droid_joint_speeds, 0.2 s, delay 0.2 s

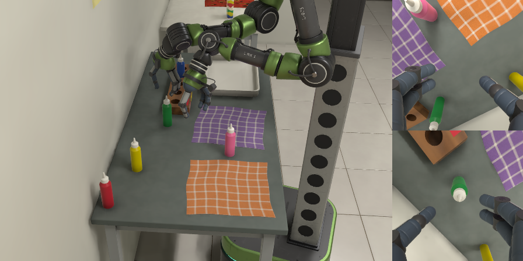R joints -50 21 75 -36 -78 -114, 481 154 167, 0 1 -100, -97 24 0, 60, tips 0 -39 145, 12 38 146, -12 38 146. L joints 0 -28 128 -36 -82 -116, 313 286 186, 0 0 -100, 42 91 0, 60, tips 0 39 145, 12 -38 147, -12 -38 147. Torso joints 752. Base. Camera -145 1530 1022, 28 -77 -57, -94 -34 0

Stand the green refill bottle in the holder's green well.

[-0.01, -0.02, -0.12, -0.02, 0.10, 0.09, 0.60, 0.000, 0.027, 0.001, 0.000, -0.026, 0.000, 0.000, -0.025, 0.000, 0.00, 0.00, 0.00, 0.00, 0.00, 0.00, 0.53, 0.000, 0.000, 0.000, 0.000, 0.000, 0.000, 0.000, 0.000, 0.000, 0.000, 0.000, 0.000, 0.00]
